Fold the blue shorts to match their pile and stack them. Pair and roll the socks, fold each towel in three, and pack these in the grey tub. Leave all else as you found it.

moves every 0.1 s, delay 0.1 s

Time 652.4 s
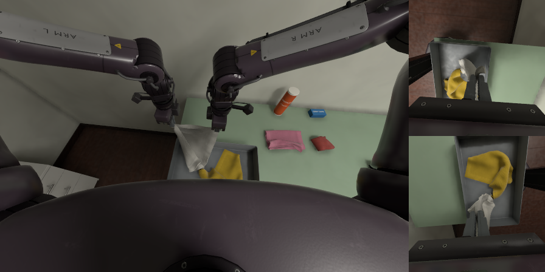C562 R512625325500600500487500401004e573517303 L465625331500600500513501599004e408519298 E500562

R506516519 L504516520
R506515520e493510506 L504516520
R507515521e492508505 L504516520e512520513
R507515521 L504516521
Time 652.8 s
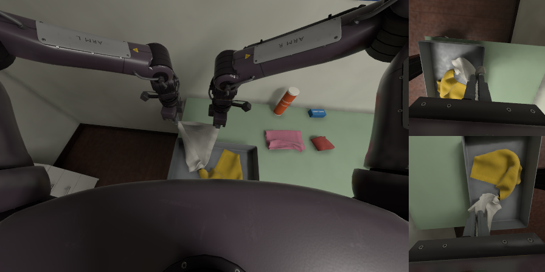C562 R514632334500600500487500401004e571521306 L467632340500600500513500599004e413525303 E500562

R506515521e496517507 L504516521
R507514521e498520507 L504515521
R508514521e496521507 L505515521
R507514520e496519506 L505514520
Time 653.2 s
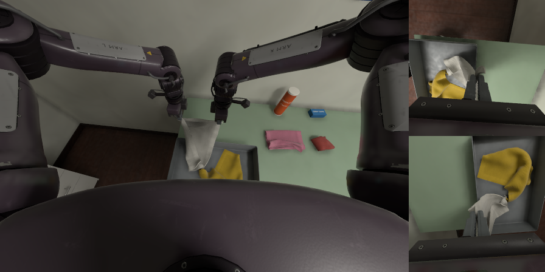C562 R517638343500600500488500401004e570528308 L470639349500600499513501599004e420530307 E500562

R506510516e496517505 L503511516
R504506511e497513503 L501507511e509513505
R502502506 L500503505
R501500501
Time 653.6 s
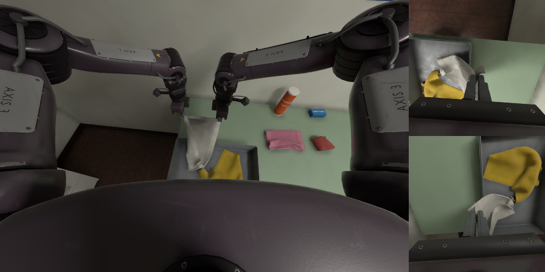C562 R518642348500600500488500401004e569533309 L471642354500600500513500599004e424534309 E500562

hold
L498500499
hold
hold
hold
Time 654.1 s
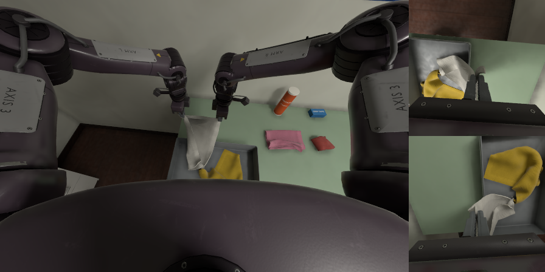C562 R518642348500600500488500401004e570533309 L471642355500600500513500599004e424535309 E500562

R501502500 L498503499
R501508499e498511501 L498509499e503512501
R501516499e498519501 L499516499e502520501
R501522500e497523501 L499522499e503524501
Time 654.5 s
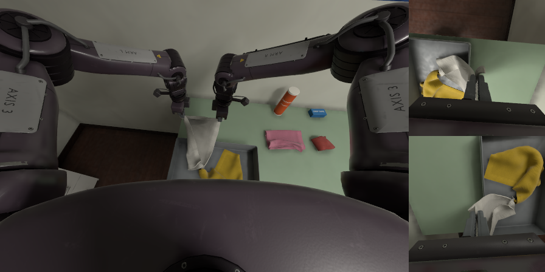C562 R518643348500600500488500401004e570535310 L471643355500600500513500599004e424536310 E500562

R501524500e497525501 L498525500e504525502
R501523499e497525501 L498524499e504525501
R501521500e498523501 L498522499e503524501
R501518499e498521501 L498519499e503521501
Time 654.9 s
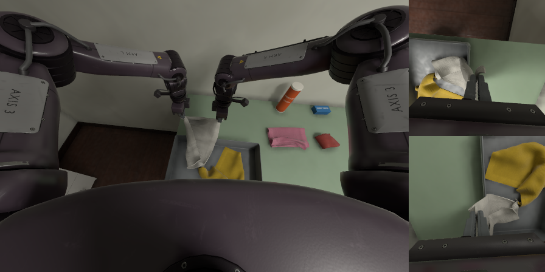C562 R518644348500600500488500401004e569536309 L471644354500600500513500599004e424537309 E500562

R501516499e498519501 L498516499e503519501
R501514499e497517500 L498515499e503518501
R501518500e497520500 L499519499e504521501
R501520500e497523501 L499521500e504523501
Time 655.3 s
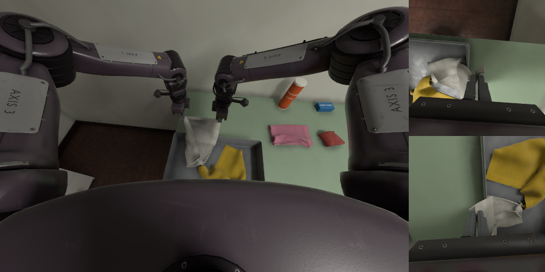C562 R518644348500600500488500401004e569535310 L471644355500600500513500599004e424537310 E500562

R501520499e498522501 L498521500e503523501
R501517500e498520500 L498518499e502521501
R501512499e499517500 L498513499e502518500
R501505499
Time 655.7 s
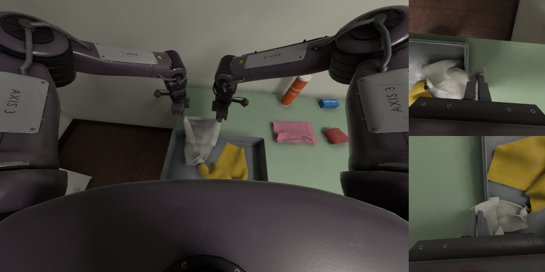C562 R518643348500600500488500401004e570535309 L471643354500600500513500599004e424536309 E500562

hold
hold
hold
hold
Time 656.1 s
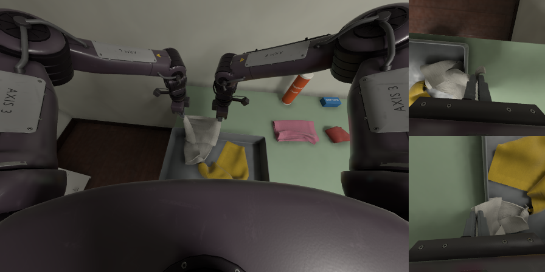C562 R518643348500600500488500401004e570534310 L471642355500600500513500599004e424535310 E500562

hold
R502500501 L499501501
R502501503 L499502503
R502501504 L500502504
R502501505499500500500 L500502505
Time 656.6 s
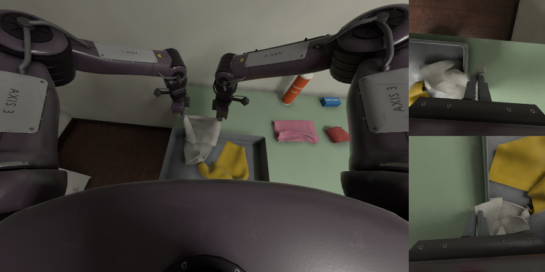C562 R518643350500600500488500401004e569534310 L471643356500600500513500599004e425536310 E500562

R502502505 L499503504
R502502504 L499503504499500501500
R502501504 L500502504
R503501505 L500502504
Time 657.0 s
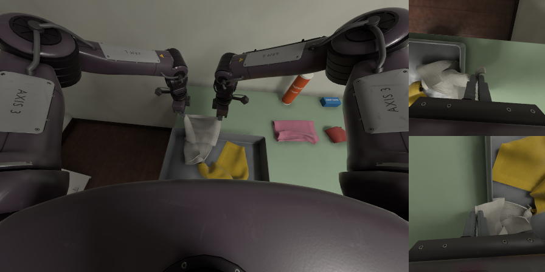C562 R519644351499600499488499401004e568535310 L472644358499600499513501599004e428537311 E500562

R503501504 L500502504
R502502504499500500500 L499502504
R502502505 L499503504499499500500
R502502504 L499503505
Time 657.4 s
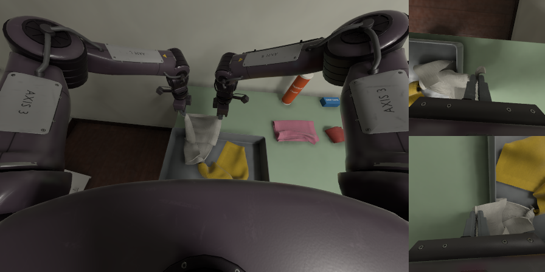C562 R519645354499600498487498401004e567537311 L472645360499600498513502599004e429539311 E500562

R502501504 L499502504
R502501504500500499500 L499502504500500501500
R502501504e493510502 L499502504
R502502504 L499502504e507510502
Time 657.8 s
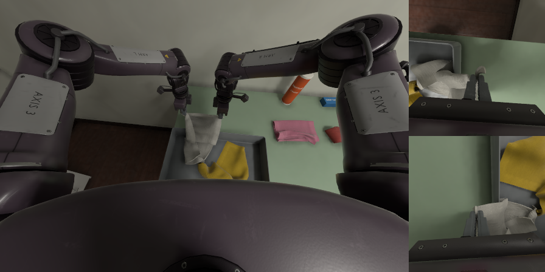C562 R520646356500600497487497401004e565539311 L472647362500600497513503599004e432540312 E500562

R503502505499500500500 L500503504e507512502
R503502504 L500503504499500501500
R502502503 L499503503
R502502503 L499503503
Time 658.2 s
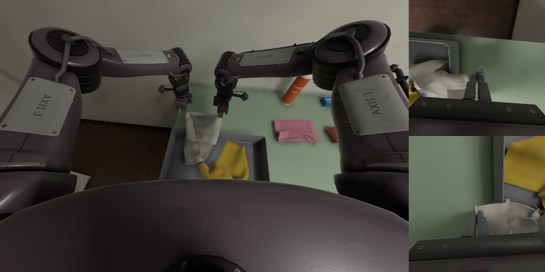C562 R520647358499600496487496401004e564540311 L473647364499600496513504599004e434543312 E500562

R502503503 L499504502
R502503503 L499504502
R502503503 L498504503
R502503504 L498504504
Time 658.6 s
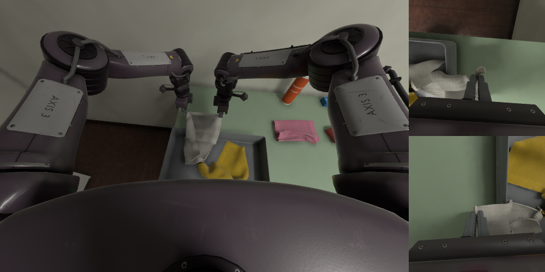C562 R520649359499600496488496401004e563541312 L473649365499600496513504599004e436544312 E500562

R502503503499500500500 L499504503499500501500
R502503503e494511502 L499504502
R503503503e495510502 L499503502
R503503502e494509501 L499504502e509512499
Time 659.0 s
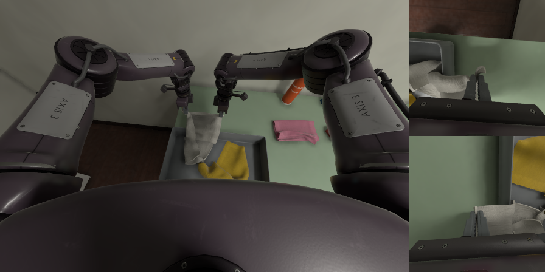C562 R521651361499600495487495401004e562544312 L474651367499600495513505599004e439547313 E500562

R501503501e494509501 L498504501e508513500
R501505499 L498505499
R501505499 L498505499500499500500
R502504500 L498506499
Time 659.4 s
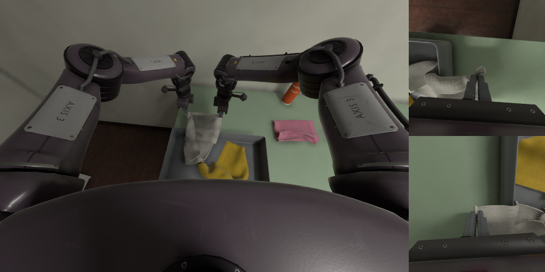C562 R521654361499600495488495401004e561547312 L474653368499600495513505599004e440550313 E500562

R502504500 L498505499
R502504500 L498505499500500501500
R501504500 L498505499
R501505499500501499500 L498505499
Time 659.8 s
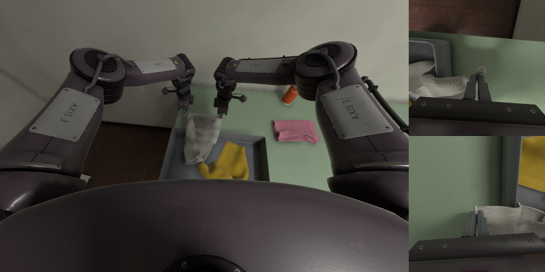C562 R521656362499600495488495401004e561549312 L474656368499600495513505599004e441552313 E500562

R501505499 L497505498
R501504499500500500500 L497505498
R502504499 L498505498
R502505499 L498505498
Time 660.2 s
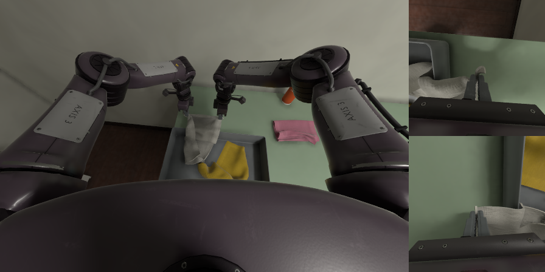C562 R521658362499600495487495401004e560550312 L474659368499600495513505599004e442554312 E500562

R502505499 L498505499
R502504499 L498505499
R502504500 L498505498
R501504499 L497505498
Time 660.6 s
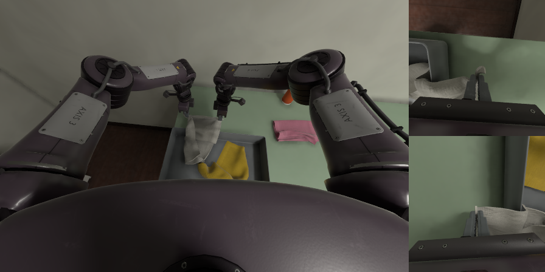C562 R521661362499600495487495401004e559552312 L474661368499600495513505599004e443555312 E500562

R501504499 L497505499
R502505499 L498505498
R502505499 L498505498
R502504499 L498505498
